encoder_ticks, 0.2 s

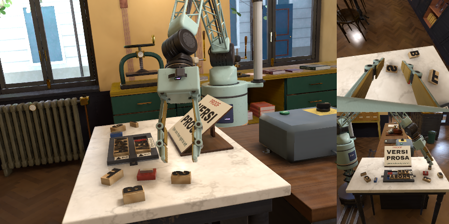R joints 3 52 83 33 12 139, 1131 -14 83, 58 9 -81, 14 -99 0, 68. Torso joints 196. Base. Camera 1795 174 356, -93 -29 -23, -28 96 -8
2079,2636,2989,2420,2186,3629,68,196,0,0,2048

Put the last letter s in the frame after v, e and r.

2079,2643,2991,2445,2178,3603,68,196,0,0,2048
